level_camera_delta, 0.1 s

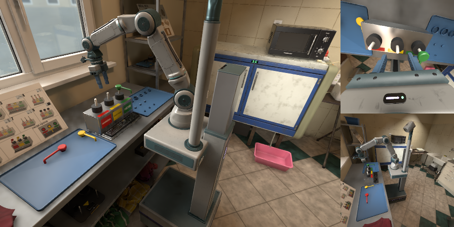R -367 419 980, 17 99 -3, 23 0 97, 57. Base. Camera 1483, 2 52 85, 100 -5 0

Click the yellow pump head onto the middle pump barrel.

R470509457499484501500 B500500500
